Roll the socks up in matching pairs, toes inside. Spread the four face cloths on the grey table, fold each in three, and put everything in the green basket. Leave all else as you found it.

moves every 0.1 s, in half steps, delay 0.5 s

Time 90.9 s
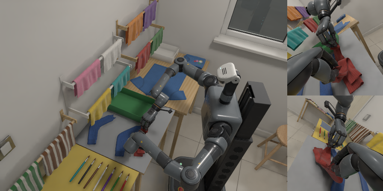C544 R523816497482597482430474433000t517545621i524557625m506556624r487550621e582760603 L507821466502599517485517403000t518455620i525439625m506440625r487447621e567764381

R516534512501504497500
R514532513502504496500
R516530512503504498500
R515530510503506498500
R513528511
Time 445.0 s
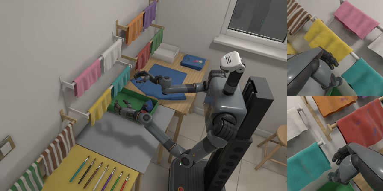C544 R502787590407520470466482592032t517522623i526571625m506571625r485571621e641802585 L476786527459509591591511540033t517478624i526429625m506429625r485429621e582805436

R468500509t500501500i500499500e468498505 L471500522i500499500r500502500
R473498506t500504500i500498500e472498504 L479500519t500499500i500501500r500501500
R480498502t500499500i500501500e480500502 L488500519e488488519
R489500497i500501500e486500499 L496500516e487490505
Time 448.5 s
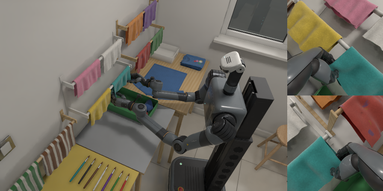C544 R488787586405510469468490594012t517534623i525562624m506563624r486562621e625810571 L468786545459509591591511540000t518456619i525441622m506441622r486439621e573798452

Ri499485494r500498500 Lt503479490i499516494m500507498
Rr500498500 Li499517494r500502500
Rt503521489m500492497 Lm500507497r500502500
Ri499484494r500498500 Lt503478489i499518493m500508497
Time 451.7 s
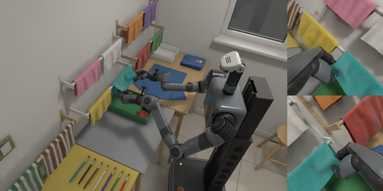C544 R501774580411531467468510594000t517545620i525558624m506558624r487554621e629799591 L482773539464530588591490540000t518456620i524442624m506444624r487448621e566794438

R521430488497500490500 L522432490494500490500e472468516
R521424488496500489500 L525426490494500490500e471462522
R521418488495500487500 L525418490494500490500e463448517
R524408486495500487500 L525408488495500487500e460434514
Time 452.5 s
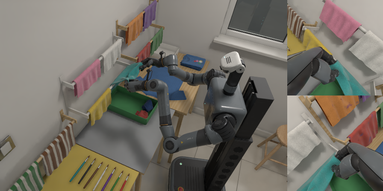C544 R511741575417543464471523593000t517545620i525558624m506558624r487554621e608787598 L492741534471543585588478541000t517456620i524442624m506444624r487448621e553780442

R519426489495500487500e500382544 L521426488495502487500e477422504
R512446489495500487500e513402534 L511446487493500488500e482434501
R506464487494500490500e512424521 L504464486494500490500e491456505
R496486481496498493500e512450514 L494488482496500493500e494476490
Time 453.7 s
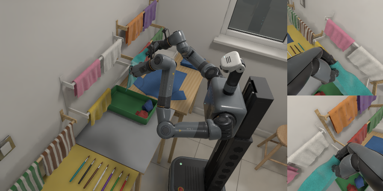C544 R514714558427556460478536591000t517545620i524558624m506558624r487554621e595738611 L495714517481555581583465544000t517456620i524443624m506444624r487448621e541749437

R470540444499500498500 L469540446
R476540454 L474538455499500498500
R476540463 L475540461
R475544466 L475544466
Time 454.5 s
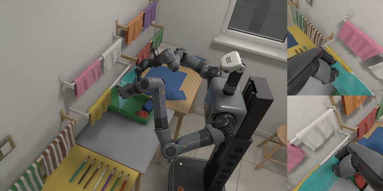C544 R500731533428557460479537590000t517545620i524558624m506558624r487554621e577738599 L481731492483557581582463544000t517456620i524443624m506444624r487448621e547763419

R476558475 L473558474
R474560476 L474560476
R475562477 L475564477
R476564479 L475566480e522524483
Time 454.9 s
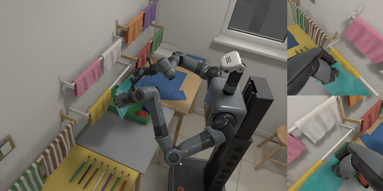C544 R495741526428557460479537590000t517545620i524558624m506558624r487554621e573743594 L476741486483557581582463544000t517456620i524443624m506444624r487448621e552770414

R477568484 L476568482
R477570488e500546484 L477570484
R480566489e504562479 L478566490
R487542494e504546484 L488540495
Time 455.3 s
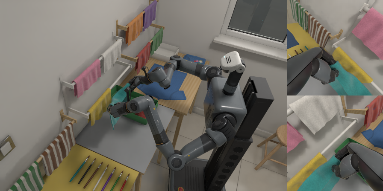C544 R488756520428557460479537590000t517545620i524558624m506558624r487554621e570749590 L469756480483557581582462544000t517456620i524443624m506444624r487448621e557776411

Re502516496 L497514499
hold
hold
hold
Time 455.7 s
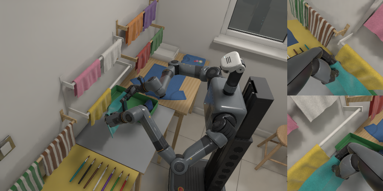C544 R483771517429557459479537590000t517545620i524558624m506558624r487554621e570759586 L464771477483557581582462544000t517456620i524443624m506444624r487448621e561781409

hold
hold
hold
hold
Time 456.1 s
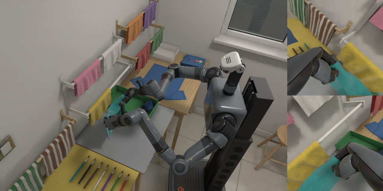C544 R483771517428557460479537590000t517545620i524558624m506558624r487554621e570761585 L464771477483557581582463544000t517456620i524443624m506444624r487448621e561782409

hold
hold
hold
hold
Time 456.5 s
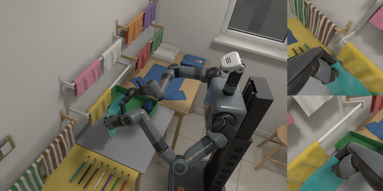C544 R483771517428557460479537590000t517545620i524558624m506558624r487554621e570761585 L464771477483557581582463544000t517456620i524443624m506444624r487448621e561782409

hold
hold
hold
hold
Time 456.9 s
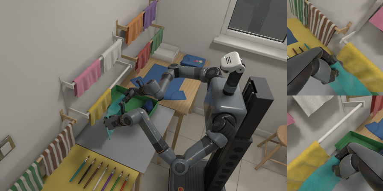C544 R483771517428557460479537590000t517545620i524558624m506558624r487554621e570761585 L464771477483557581582463544000t517456620i524443624m506444624r487448621e561782409

hold
hold
hold
hold
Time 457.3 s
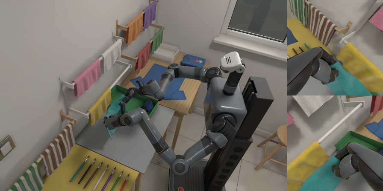C544 R483771517428557460479537590000t517545620i524558624m506558624r487554621e570761585 L464771477483557581582463544000t517456620i524443624m506444624r487448621e561782409

hold
hold
R488534503e509538488 L486534504
R475568505499498498500e517572474 L473568506498500497500
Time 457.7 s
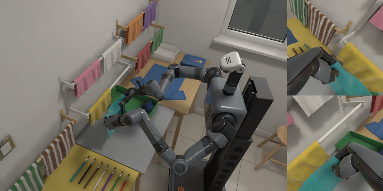C544 R483771517428557460479537590000t517545620i524558624m506558624r487554621e570761585 L464771477483557581582463544000t517456620i524443624m506444624r487448621e561782409

R475578505497498495500m500491496e521578469 L475576505
R483570503e523570468 L484566505498500497500
R494554501498500497500e521556472 L493554500498498497500
R503542498498502497500e518544476 L501542497498498497500
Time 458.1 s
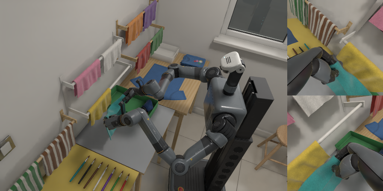C544 R482774518428557459478537590000t517545620i524558624m506558624r487554621e570764584 L463774477483557581582463544000t517456620i524443624m506444624r487448621e561782409

R517532493499502494500e516538477 L515530494496500493500
R529524486497500490500e516528484 L530522487497500490500
R544518479494500490500e517522493 L544518479496500489500
R553516476495500491500e516520495 L553516476494500490500
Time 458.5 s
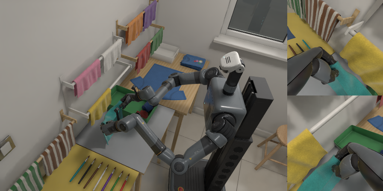C544 R478789518431559458479540589000t517545620i524558624m506558624r487554621e575779577 L459789478484559580580461545000t517456620i524443624m506444624r487448621e563785411

R553522476497500490500e516520495 L553520476494500490500
R546526480496500489500e515518494 L546526480496500489500
R542530480495500487500e516518495 L542532480496502489500
R542534480495500487500 L542534480496502489500
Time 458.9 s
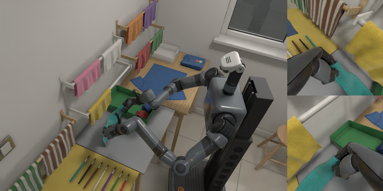C544 R484795516434562456482543588000t516545620i524558624m506558624r487554621e579786574 L465795475488562578578457546000t517456620i524443624m506444624r487448621e566787409

R544534479496500489500 L543534482496500489500
R546536480496500489500 L545536481495500487500
R546538480496500489500 L545540478495500487500
R545542478495500487500e530528485 L547542477493500488500
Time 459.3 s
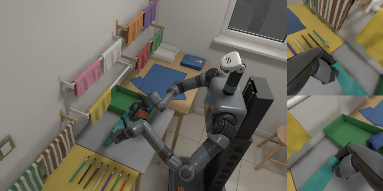C544 R495801511440565454486548587000t516545620i524558624m506558624r487554621e583790573 L476801470493565575574453548000t517456620i524443624m506444624r487448621e573790403

R547546477494500485500e539536475 L548544479492502486500
R550546478494500485500 L548546479494502485500
R546544480494500485500 L546544480494500485500
R543542482494500485500e534524483 L543542482494500485500
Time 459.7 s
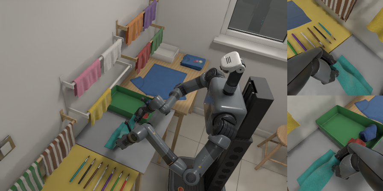C544 R505809506445569452490552585000t516545620i524558624m506558624r487554621e587795571 L486809466499568573569448550000t517456620i524443624m506444624r487448621e579792399

R540540481493500488500e541528474 L540540481495500487500
R538534482494500490500e535524480 L537536483496500489500
R537532483496500489500e525516488 L535532484496500489500
R531530486496500489500 L531528486493502488500
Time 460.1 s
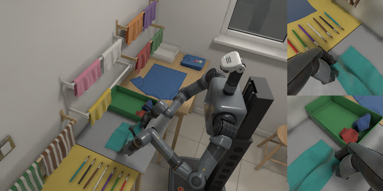C544 R515819502453572449496557582000t516545620i524558624m506558624r487554621e595802567 L497819461507572569564443552000t517456620i524443624m506444624r487448621e586794396

R528526488496500489500 L528526488493502488500
R526520489496500489500 L526522489496500489500
R522516490497500490500 L522516490498500492500
R518512492497500495500 L517512490497500495500
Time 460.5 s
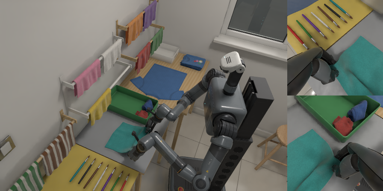C544 R524827498459573445502560580000t516545620i524558624m506558624r487554621e603807563 L505827457513573567558440555000t517456620i524443624m506444624r487448621e592795393

R515508494498500497500 L517508493497500495500
R513506495498500497500 L513506495
L505504497499500498500
hold
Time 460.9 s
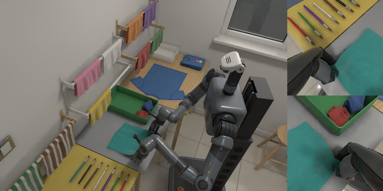C544 R531833495466575443507563578000t516545620i524558624m506558624r487554621e606808561 L512833454519574564553437557000t517456620i524443624m506444624r487448621e594795392

R500500500 L501500502
hold
hold
hold
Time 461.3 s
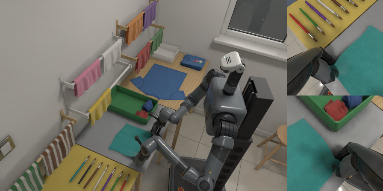C544 R533834494467575442508563577000t516545620i524557624m506558624r487554621e608809561 L514834453521575563552437557000t517456620i524443624m506444624r487448621e596795391

R500500504510496494500t504520490i499485494 L498500497490502503500t504479491i499516494m500508497e490490494
R501500509519492489500t503508497i499492497m500496498r500503500 L494500494479504508500t502491497i499508497m500503499r500496500
R501498509522490487500t501493502i500499500m500501500r499506500 L492500493474504508500t501506502i500499500m500498500r499493500
R500498507524490489500t501488503i500503500m500503500r499507500e455482498 L494500494476504507500t500510502i500498500m500497500r499493500
R500498507524490489500t501484503i501506500m500506500r499507500e423456531 L494498494474504508500t500515503i501494500m500493500r499492500
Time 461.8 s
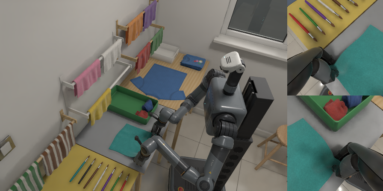C544 R533834494467575442508563577000t516545620i524557624m506558624r487554621e608809561 L514834453521575563552437558000t517456620i524443624m506444624r487448621e596795391

R499498510522492487500i500505501m500503501r500503500e400430551 L494498494474506508500i500496500m500496500r500497500
R496498514522492487500t500491501i501507501m500506501r499506500e407422542 L491498496476506507500t500509501i501493500m500493500r499493500
R496498514521490488500t500497500i500503500m500502500r500504500e420424526 L493500495478504506500t500502500i500498500m500498500r500497500
R497498511518490487500t500495500i501506500m500507500r499508500e434432513 L494498494478504506500t500505499i501493500m500493500r499492500
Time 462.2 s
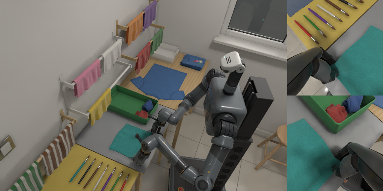C544 R533834495476584451508552585000t516542621i524558624m506558624r487557621e600806559 L513834452519584551556448565000t517459622i525442624m506442624r487443621e592793390

R496496509518492487500t500499500i500501500m500502500r500502500e443438501 L494498494478506506500t500501499i500498500m500498500r500498500
R495496507520490486500t500494500i501506500m500507500r499506500e450444490 L496498498478506506500t500507500i501493500m500493500r499493500
R496496505518488487500t500495500i500505500m500505500r500505500e454444485 L496496500478506506500m500495500
R500486500515486494500e463448489 L500490500485512506500
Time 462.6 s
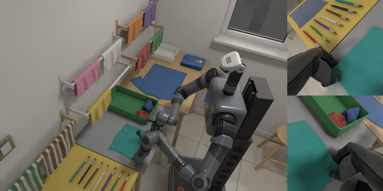C544 R533834498486593466505535593020t517528624i525565625m506564625r486564621e581791568 L511834450516593533561464571019t517472624i525436624m506436624r486436621e587791391

R503476498511480498500e471456494 L503480501492522507500r500498500
R505470497510476501500e476458498 L508470502495526507500t500501500r500499500e496470472
R504466495510476501500e477454497 L508464502495526507500e490456467
R501468495509476499500e478458494 L507468505494526506500e495462471
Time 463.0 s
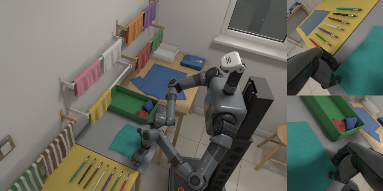C544 R533834500498598479500521598029t517524624i526569625m506570625r485570621e569778566 L510834448512598516565480573029t517476623i526430624m506431624r485430621e583789393

R500474493511476498500e481462488 L508476507491528508500e500474479
R498482492511472498500e481458488 L509486511492534509500e511486482
R497492495510468497500e480454489 L508494507493538511500e519490482
R498496497509468495500e487464498 L507498505494540510500
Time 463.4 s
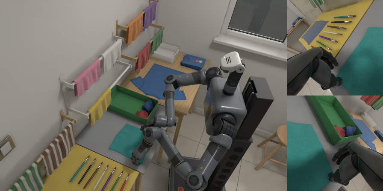C544 R534828500500599488483512598035t517521624i526573625m506573625r485573621e564768566 L510828448509599508578488561035t517479624i526428624m506427624r485427621e582783387

R496496498504470495500 L507498505496542509500
R497496499504470495500 L506500503498540508500
R497496499502472496500 L507500505501540509500
R499498498500472496500 L505498504502542511500
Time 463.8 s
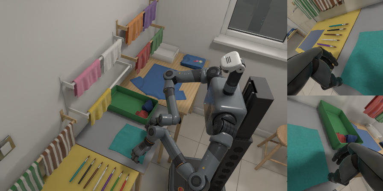C544 R535824499499600493460507591035t517521624i526573625m506573625r485573621e560758566 L511824448508600505590491542035t517479624i526428624m506427624r485427621e584779383

R497498499498470497500e502478520 L505500504502542508500
R497498502496470498500 L506502503504540507500
R498496501495470496500m500499500r500499500 L506500503504540507500t500499500i500499500r500501500
R501498497498470497500 L505498504502540508500i500500501
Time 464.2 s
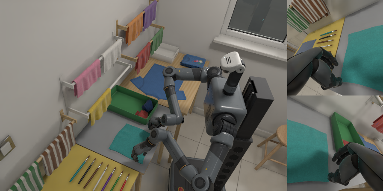C544 R535824499500600497440502580035t517521624i526573625m506573625r485573621e559754567 L512824449507600501598493519035t517479624i526428624m506427624r485427621e586774378

R502500496499468498500 L503498505501538506500
R501500497500466500500 L503500505502538503500i500501500
R501498497500466500500t500501500i500499500e504476514 L503498505502538503500
R501500497501468502500 L504498507501536502500
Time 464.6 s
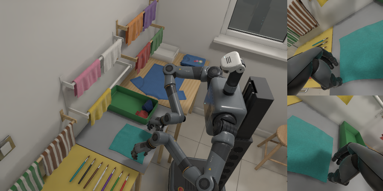C544 R534823498500600499420501560035t517521624i526573625m506573625r485573621e559749571 L513824450504600500599496486035t517479624i526427624m506427624r485427621e590767373

R501500497501470502500 L504500507501532502500
R500500500500482500500 L502500503501520502500
hold
hold
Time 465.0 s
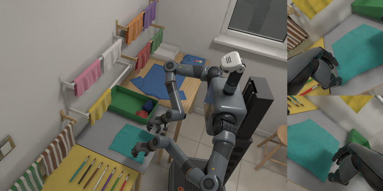C544 R534823498501600499409501541035t517521624i526573625m506572625r485572621e560745575 L514824451501600500592499461034t517478624i526428625m506427624r485428621e591761370

R500500500500500500500
R501502497t500499500i500501500 L499504498t500501500
R505522488501502506500 L503524494503498505500
R510540481502504511500m500501500r500501500 L507542489505496509500i500499500r500499500
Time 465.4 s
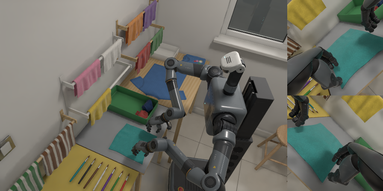C544 R535823497500600500403500524034t517522624i526572625m506572625r485572621e561743577 L515823452500600500583500444034t517478624i526428625m506427624r485428621e591758370

R510542481503504512500 L508544486506494510500
R507534484504504511500e491526464 L506536490506496510500
R505526493502502508500 L505528497504498507500e517520502
R500520500 L500522500
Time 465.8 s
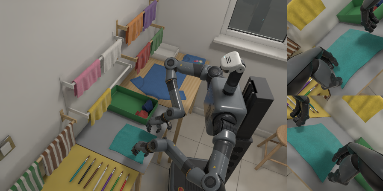C544 R535825496498600501403498525034t517521624i526572625m506572625r485572621e561745575 L515825452499600501583502444035t517479624i526428625m506427624r485428621e592759370

R499518503 L500518500
R500514500 L501514502
R502508499 L500510500
R500504500 L500506500
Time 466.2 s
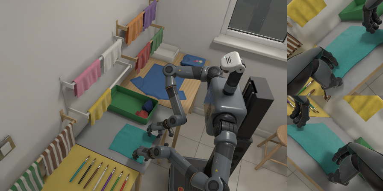C544 R536833493491600503404490527035t517521624i526573625m506573625r485573621e559752568 L516834450492600505584510447035t517479624i526427625m506427624r485427621e598765369

L500502500
R500502500
hold
hold
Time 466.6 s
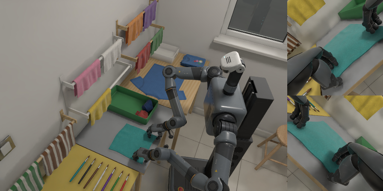C544 R536836493490600503404490527035t517521624i526573625m506573625r485573621e559754568 L516837450492600505584510447035t517479624i526427625m506427624r485427621e598767370

R498504501499500494500 L500504500498500497500
R497504502497500490500t500502500i500498500m500498500r500498500 L500504500496500493500t500498500i500502500m500502500r500502500
Rt500504500r501494500 L498504501t500496500m500501500r501506500
R497502502t501511498i500494499m500497499 L497502502t501490498i500506499m500503499
Rt502522494i499488497m500494498r500495500 L497502502t502479495i499510498m500505499
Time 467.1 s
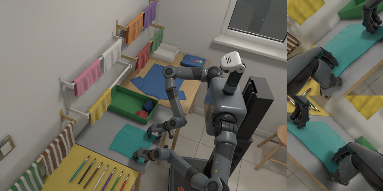C544 R536836493491600502404491527035t517521623i526573625m506573625r485573621e559754568 L516837450492600504584509447035t517479623i526427625m506427624r485427621e598767370

R496502500t503530489i499482495m500490497r500497500 L497502502501500502500t502478494i499512497m500506499r500503500
R494500501t503525491i499485496m500491498r500497500 L495500503t503475491i499515496m500509498
R494500501i499490497m500492498r500496500 L495500503501500502500t502481492i499513496m500508498r500504500
R495500503501500502500t501513495i499490497m500494499r500496500 L495500503t502486494i499511497m500507498r500504500
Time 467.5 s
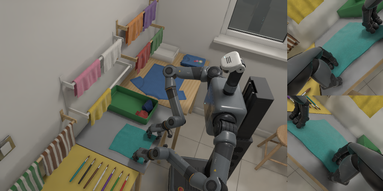C544 R536836493495600501404495527029t517525623i526570625m506571624r485569621e560753569 L516837450495600503584506447030t517476623i526429624m506429624r485431621e596766371

R497500502t501514495i499488497m500493499r500495500 L495500503501500502500t502486494i499512497m500505499r500505500
R496500500t501513495 L495500503i499513496r500504500
R494500501t502515494i499486496m500492498r500496500 L497500502t502485493i499514496m500504500r500504500
Rt502519491i499484494m500491497r500496500 L497500502499500498500t502482492i499516495m500505500r500503500
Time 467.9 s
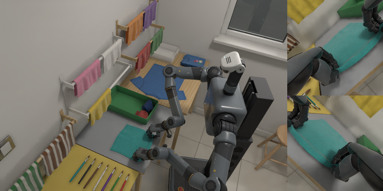C544 R535837493495600501404495527002t519543619i525561623m506563623r486565621e560753569 L515837451494600503584507447001t518456619i525439622m506438622r486435621e596768371

R497500502499500498500i499484494m500491497 L497498502498500497500m500505499r500503500
R497498502t502520491i499483494m500491497 L497498502498500497500t503480491i499517494m500505499r500503500
R497498502501500497500t502520490r500499500 L498498501498500497500t503479490i499518493m500505498r500503500
Rt502521490i499482493m500490496r500498500 L498500501m500506498
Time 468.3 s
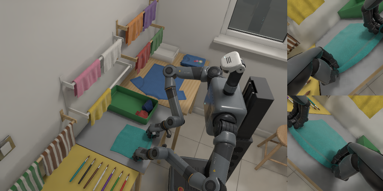C544 R534836494494600502404494527001t519543620i525560624m506562624r486560621e560753569 L514837451493600504584508447000t518456619i525439623m506441622r486440621e595768372

Rt502522489 Lt503479489i498519493r500502500
Rm500490496r500498500
Lt503478489m500506498r500502500
Li498520492
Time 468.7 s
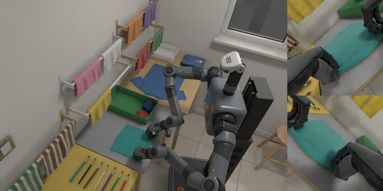C544 R533836494495600502404495527001t519543620i525560624m506561624r487557621e560752570 L513837452496600503585505447000t518456620i525439624m506444622r487444621e593768372

Ri498482493m500490496
Lt503477488m500506497r500501500
hold
R500500500499500498500t502523489i498481493m500489496r500499500 L500498500499500498500
R497490502497500495500i498481492 L499490503497500495500
R493478504497500490500m500489495e501478513 L494480506495500491500
R492472507497500490500t503525488i498480492m500489495r500499500e501474513 L491472508495500491500
R491474508497500490500r500499500e503476517 L491472508494500490500
